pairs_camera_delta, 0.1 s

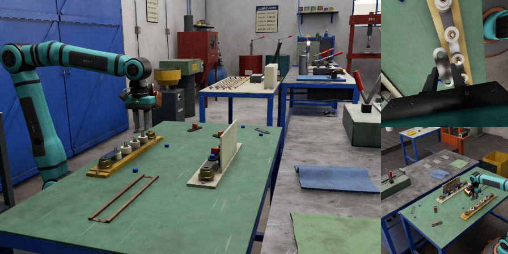R -189 0 1366, 3 97 24, -92 -7 38, 31. Base. Camera 429, -2 -97 -24

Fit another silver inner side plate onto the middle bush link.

position x=-45 y=+16 z=-8 rotation rx=-0.5 ry=-4.4 rz=-0.8 grip=-9 | base forward=+0 left=+0 turn_left=+0.0
